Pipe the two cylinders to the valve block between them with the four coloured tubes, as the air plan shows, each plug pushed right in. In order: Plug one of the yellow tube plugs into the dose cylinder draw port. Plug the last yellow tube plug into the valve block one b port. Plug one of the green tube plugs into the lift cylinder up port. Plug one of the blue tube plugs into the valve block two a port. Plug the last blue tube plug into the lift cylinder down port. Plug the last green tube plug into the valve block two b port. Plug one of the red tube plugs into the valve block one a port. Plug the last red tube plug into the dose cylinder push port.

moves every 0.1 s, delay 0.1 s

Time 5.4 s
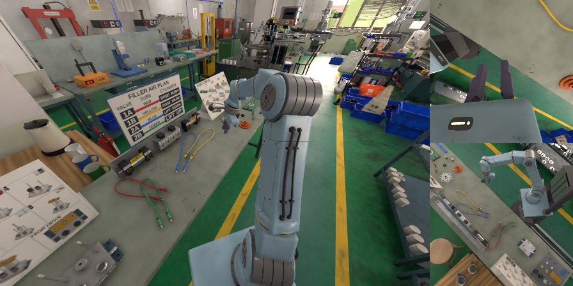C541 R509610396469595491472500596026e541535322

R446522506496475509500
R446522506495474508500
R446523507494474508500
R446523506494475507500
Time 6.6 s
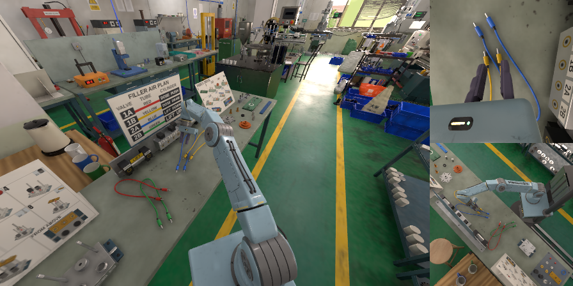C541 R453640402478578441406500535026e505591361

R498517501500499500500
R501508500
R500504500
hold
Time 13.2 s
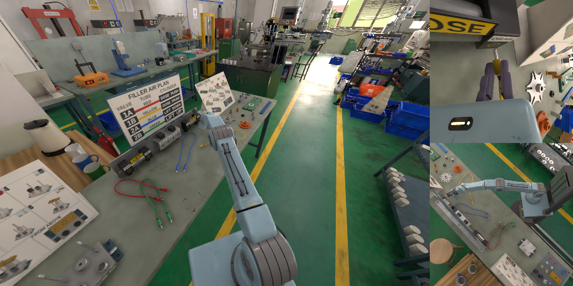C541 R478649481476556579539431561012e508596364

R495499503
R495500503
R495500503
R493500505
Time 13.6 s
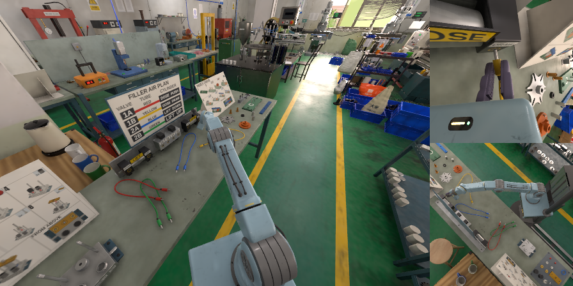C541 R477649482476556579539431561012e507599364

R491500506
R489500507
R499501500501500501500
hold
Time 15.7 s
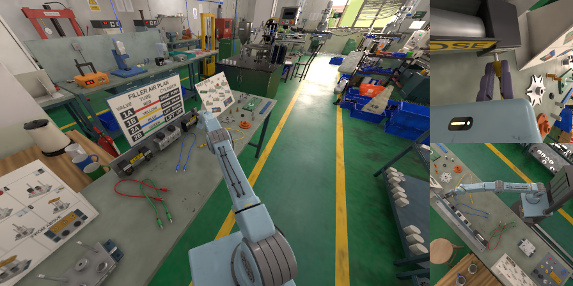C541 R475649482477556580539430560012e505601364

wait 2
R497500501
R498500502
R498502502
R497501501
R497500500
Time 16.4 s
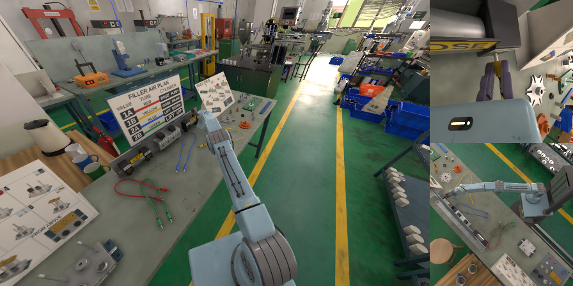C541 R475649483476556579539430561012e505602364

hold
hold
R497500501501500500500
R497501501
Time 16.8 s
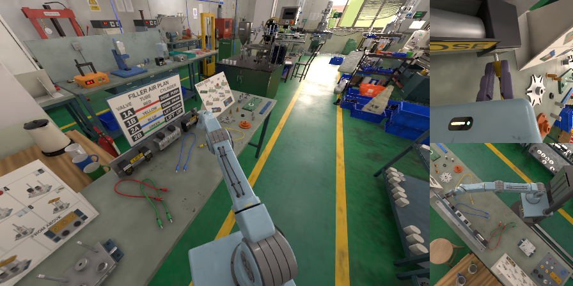C541 R475649482477556580539430560012e505601364

hold
R497502501
R496502500
hold
R496501500
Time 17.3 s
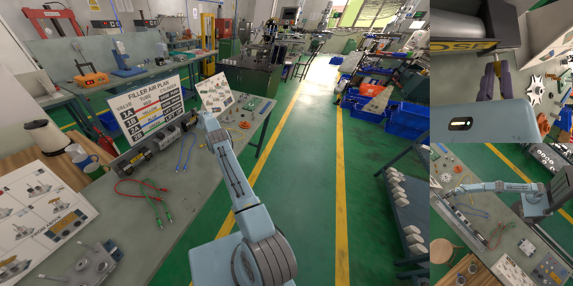C541 R475649482477555580539430559012e505601364

hold
R496501499
R496500500
R496499500
hold
R496498501
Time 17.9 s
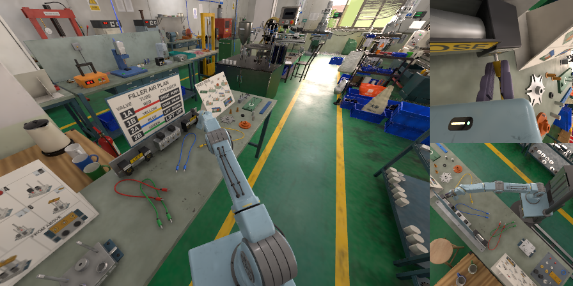C541 R475649482478556580539430560012e505601364

R497498502
R497498502501499501500
R496498501
hold
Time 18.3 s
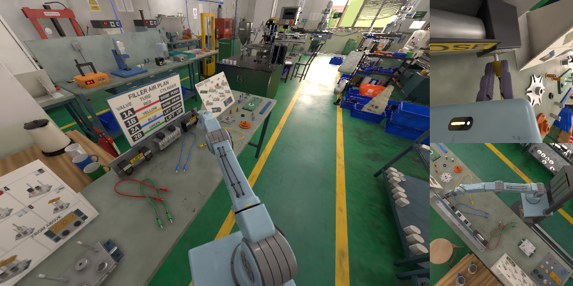C541 R475649483477556580539430560012e505602364

R496499500
hold
R496499500501499500500
R497499502
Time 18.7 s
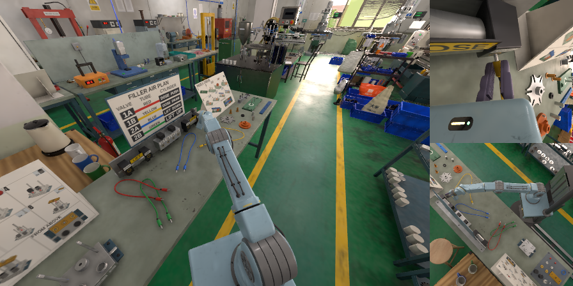C541 R475649482477555580539430560012e505601364

hold
R497499503
R498500503
R499501503
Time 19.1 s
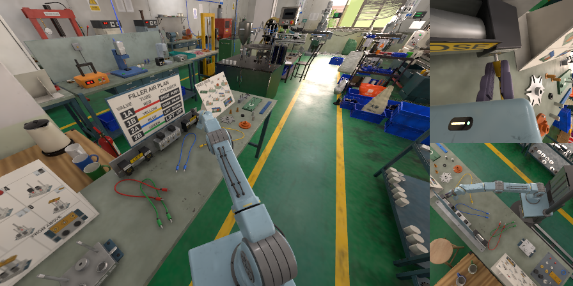C541 R475649483477556580538430560012e505602364

R499502503
hold
R499503503
R499504502
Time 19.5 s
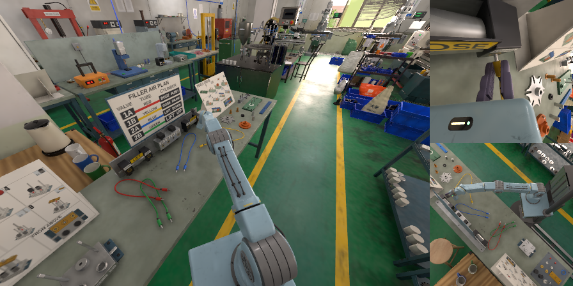C541 R475649483476555580538430560012e506602365

R499505502
hold
R499506501
R498506500
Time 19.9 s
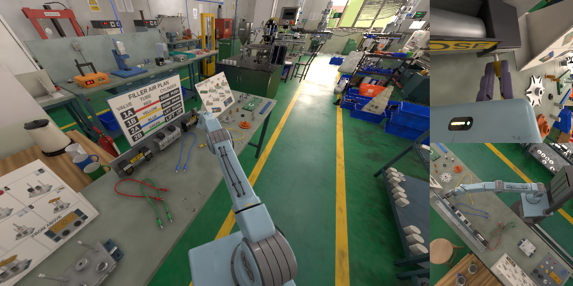C541 R475649483476555580538429559012e506602365

hold
R498506499
R497505499
R496505498
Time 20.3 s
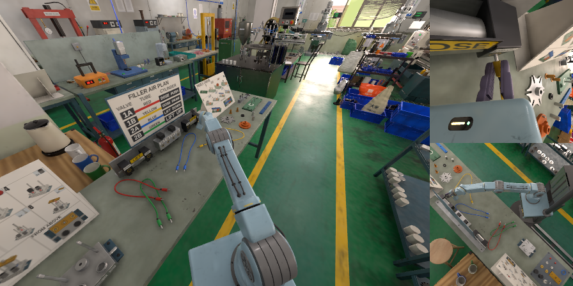C541 R475649483477554581539429559012e505601364

R496504498
R496503498
R495502498
R494501498
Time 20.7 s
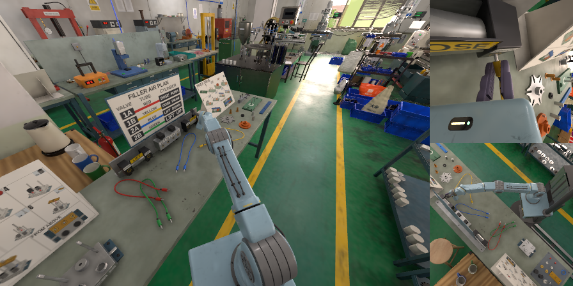C541 R475649482477554581539429559012e505601364

R494500499
R495499499
R494498499
R494497500
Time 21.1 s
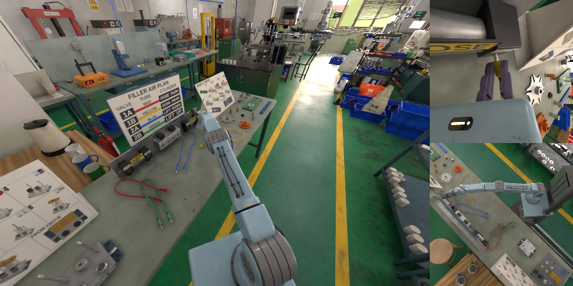C541 R475649482478555580538429559012e504601363

R495496500
R495498500501499501500
R495499500502499501500
R495499501
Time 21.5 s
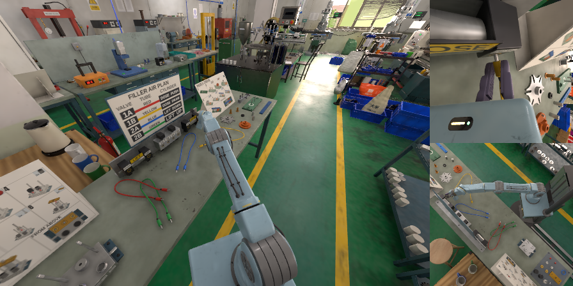C541 R475649482478555580538429559012e504601364

R495499501501499500500
R495499501502499500500
R496499501
R497498502
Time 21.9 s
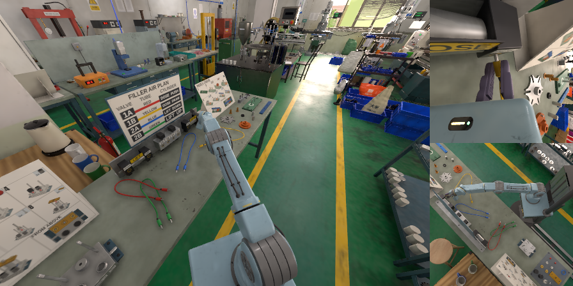C541 R475649483478554581537428558012e504601364

R498497503
R498497504501500500500
R499497505
R499497504
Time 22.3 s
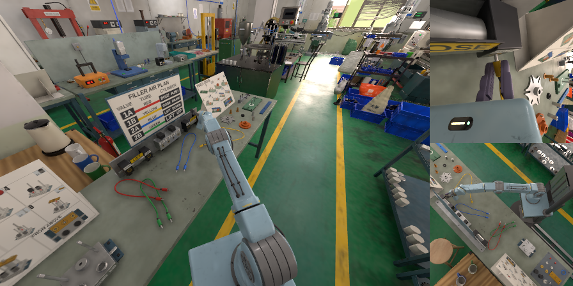C541 R475649483478555581537428559012e505601364

R498498502
R498499500501501502500
R498499500500500502500
hold
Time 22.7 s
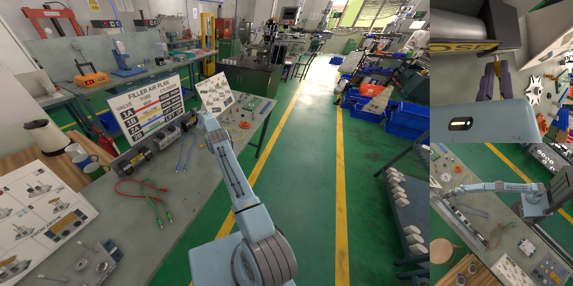C541 R475649482477554581538428559012e505601364

R498499501
R498499502
R498499504
R499500504
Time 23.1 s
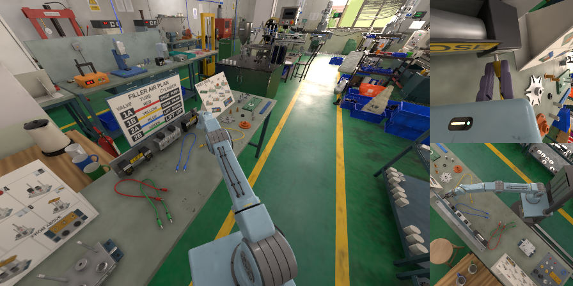C541 R475649483477555580538429559012e505601364

R500501505
hold
R501502505
R501502504
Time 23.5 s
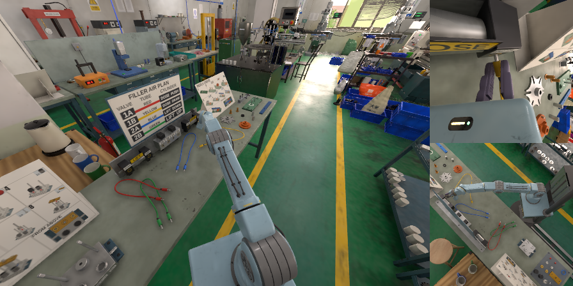C541 R475649483476555580537429560012e505602365

R500502503500501501500
R500502501499501501500
R499502500
R498501499
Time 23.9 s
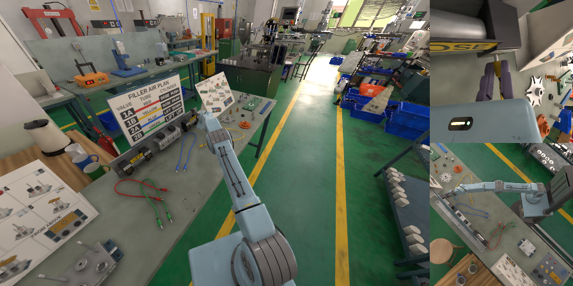C541 R475649483476555580538430560012e506602364

R498501499
R498500499500500500500
R497500500501500500500
hold
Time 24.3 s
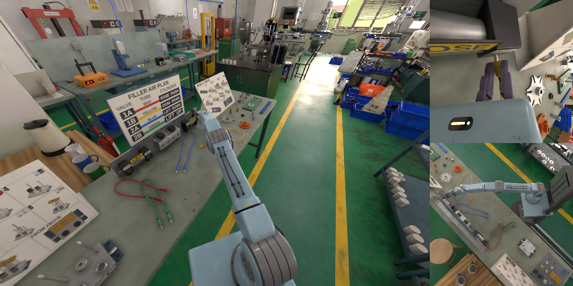C541 R475649482477555580539429559012e505601364

R496500500501499499500
R496500501501499499500
hold
R496501500
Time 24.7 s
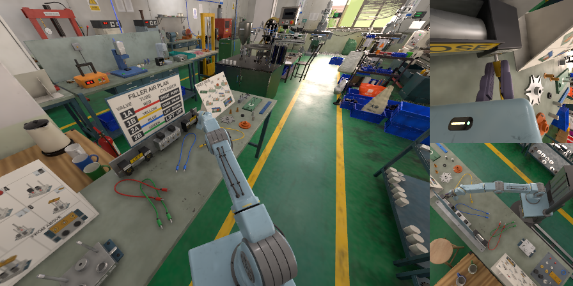C541 R475649483478554581538428559012e504601364

R495502499
hold
R495502498
R494503497
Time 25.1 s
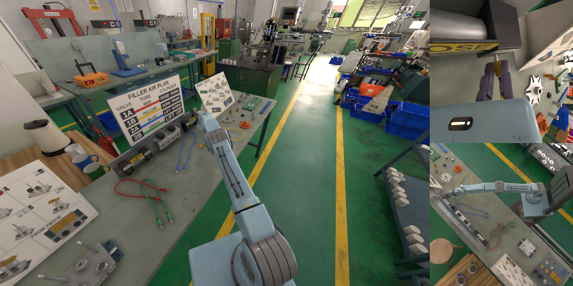C541 R475649482478554581538428558012e504601364

R493503497
R492503496
R493503496500499500500
R493502498501498499500
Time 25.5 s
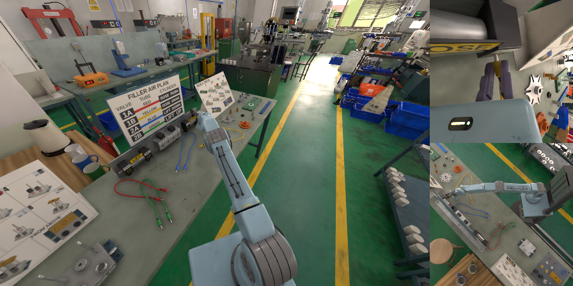C541 R474649482479553582538427557012e503600363

R494501500501498499500
R495500502501498499500
R496500503
R496500502
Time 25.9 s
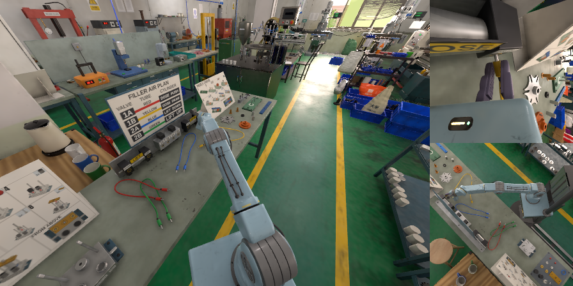C541 R475649483479552583536425556012e503601363

R495500500
hold
R496500500
hold
hold
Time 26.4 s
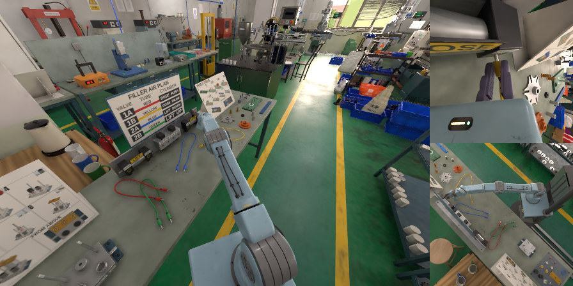C541 R475649482479552583536425556012e503600363

hold
R497500501
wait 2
R496500500
R496499500
R495499499
R495498499
R495497498
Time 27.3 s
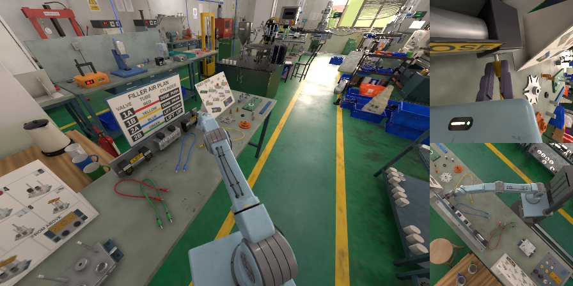C541 R475649482479552583536425556012e503600363

R494496498
R494495497
R493494497
hold
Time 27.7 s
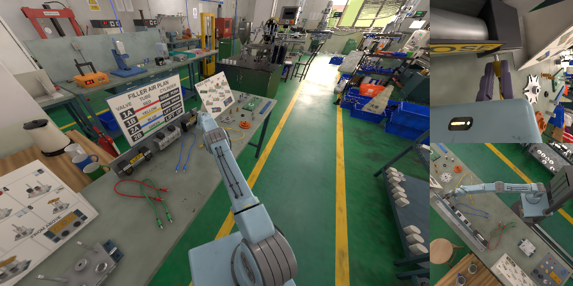C541 R475649482480552583536425556012e502600362

R493494499
R494496501
R495496502
R496496499
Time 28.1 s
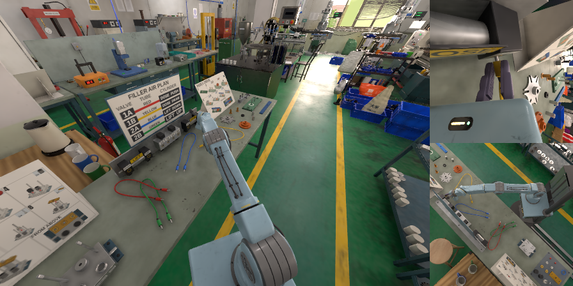C541 R474648482479552583536426556012e502600363

R496497500
R496497501500500501500
R495498502
R495498502501500500500
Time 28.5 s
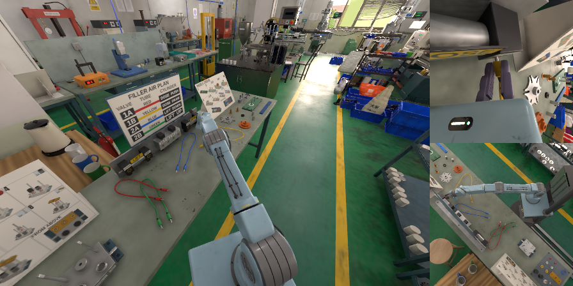C541 R474649483480553582536426557012e502601363

R495499503
hold
R495499503500500500500
R494499503
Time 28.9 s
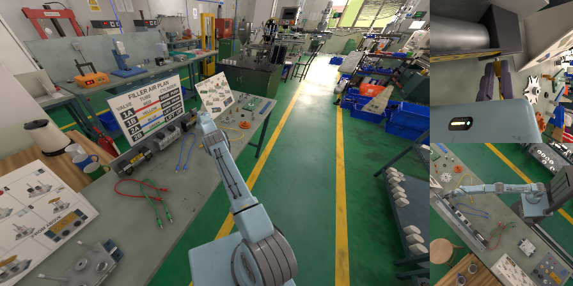C541 R473649483480553582536426557012e502603363

R493500503
hold
R494500503500499500500
R494500503
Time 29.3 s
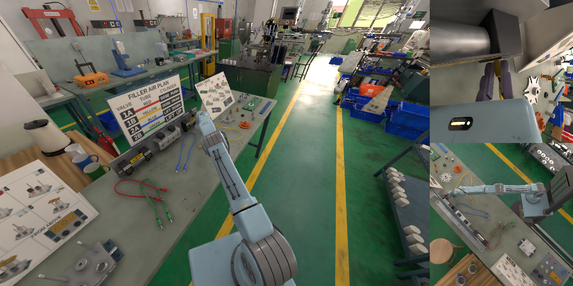C541 R472648483481554582536426557012e501604363

R493500503
R493500503501500500500
hold
R492500503
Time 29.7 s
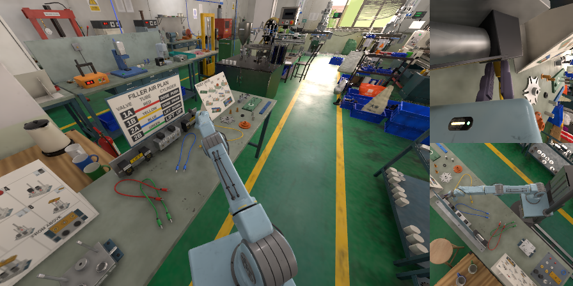C541 R472648484481555582535426558012e500607364

R499501501500500500500
hold
hold
hold
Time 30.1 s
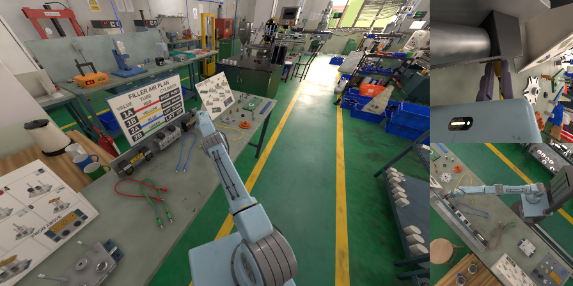C541 R472648484481555582535426558012e501606363

hold
R500501500
R502501498
hold
hold
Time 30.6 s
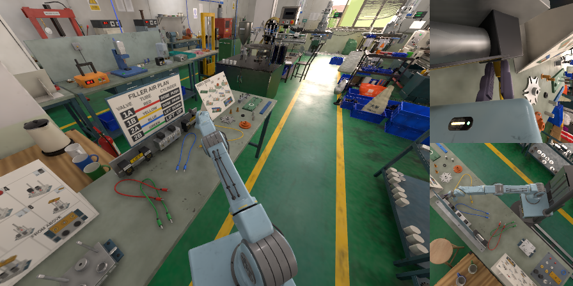C541 R473648483481554582535426557012e501605363

hold
R500500500500500500500
hold
hold
hold
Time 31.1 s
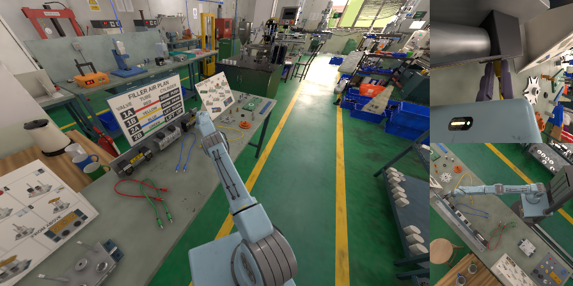C541 R472648483481554582535426557012e501605363

R501500500500500500514
hold
hold
hold
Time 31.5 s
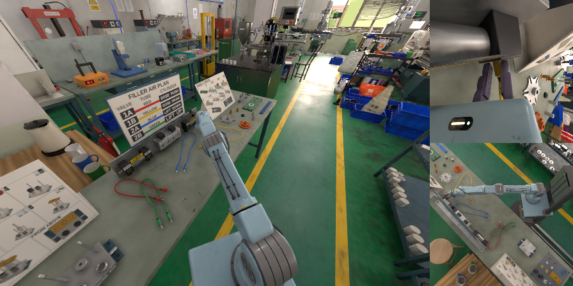C541 R473648483481554582535426557021e501605363

R502497499
R507491496499500499500
R512481493
R515470489499499500500
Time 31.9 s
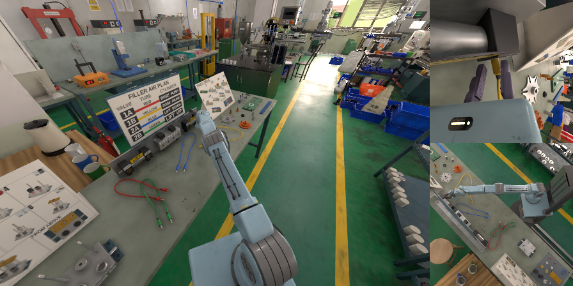C541 R474647483481554582535426557026e501601363

R516470485498497502500
R512478479495492504500
R505490474492486506500
R500497471490481508500e547478500
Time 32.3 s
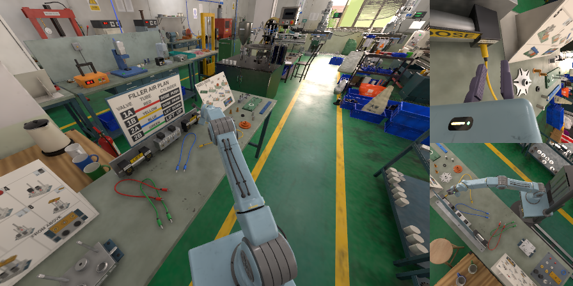C541 R480635476475557578534429562026e510582359

R498501468487477509500e544488501
R497503465485475509500
R499503464485475509500
R499504464484476508500
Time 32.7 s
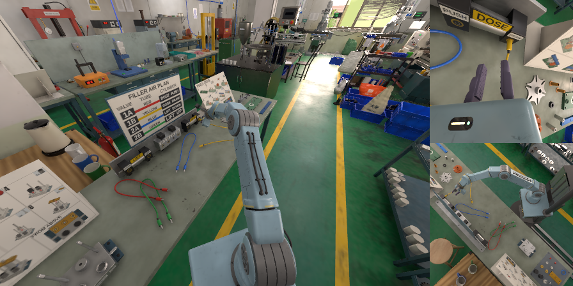C541 R480635462446564555519446582026e529575359

R499505465483476507500
R499505466483477506500
R500505465482478505500
R501505465482479503500
